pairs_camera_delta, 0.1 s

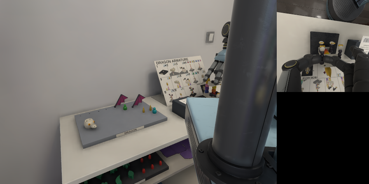R 490 -71 895, -9 96 26, -86 6 -50, 3, tips 0 -16 158, 30 94 177, 0 10 160, -30 107 171. Camera 409, -4 -94 -34

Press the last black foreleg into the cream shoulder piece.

position x=+0 y=+3 z=+1 grip=-3 thumb thumb_x=+0 thumb_y=+2 thumb_z=-1 index index_x=+0 index_y=-1 index_z=+0 middle middle_x=+0 middle_y=-6 middle_z=-4 ring ring_x=+0 ring_y=+0 ring_z=-1
